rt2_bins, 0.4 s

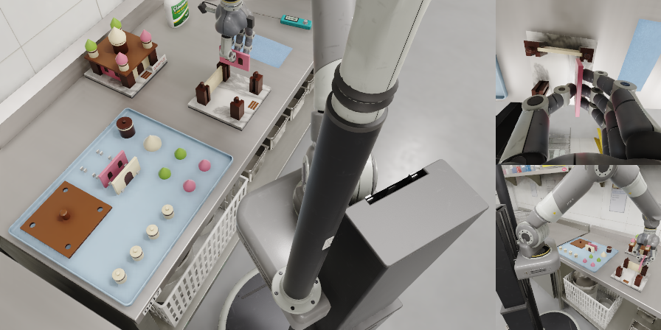R 666 -101 161, 3 -5 -100, 58 -81 6, 3, tips 0 -15 176, 30 12 178, 0 11 179, -30 12 178. Base. Camera -227 360 1031, 49 -28 -83, -49 -87 1

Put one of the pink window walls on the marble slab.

0 130 115 122 128 126 119 255 128 128 128 128 128 128 128 128 128 128 128 128 128 128 128
